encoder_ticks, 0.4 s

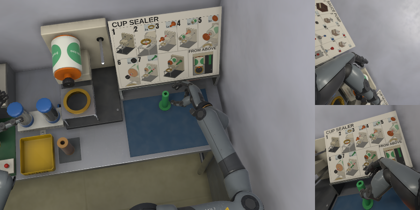R joints -35 69 16 99 122 -18 4, 472 -534 938, 51 60 -62, 80 -59 9, 46, tips 17 16 123, 26 78 124, 6 78 124, -13 40 67. L joints 12 29 -31 125 2 -24 129, 562 8 1204, 28 -95 16, -96 -27 9, 96, tips 17 13 122, 29 -106 123, 6 -107 125, -18 -107 121. Torso joints 718. Base. Camera 15 -227 2228, 32 -16 -93, -44 -90 1
1651,2828,2227,3178,3435,1847,2098,46,17,16,123,26,78,124,6,78,124,-13,40,67,2182,2381,1695,3475,2071,1771,3516,96,17,13,122,29,-106,123,6,-107,125,-18,-107,121,718,0,0,2048

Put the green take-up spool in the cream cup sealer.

1655,2870,2212,3142,3436,1808,2152,46,17,16,123,26,79,125,6,78,124,-13,39,67,2183,2381,1695,3475,2071,1771,3516,96,17,13,122,29,-106,124,6,-107,125,-18,-107,121,718,0,0,2048
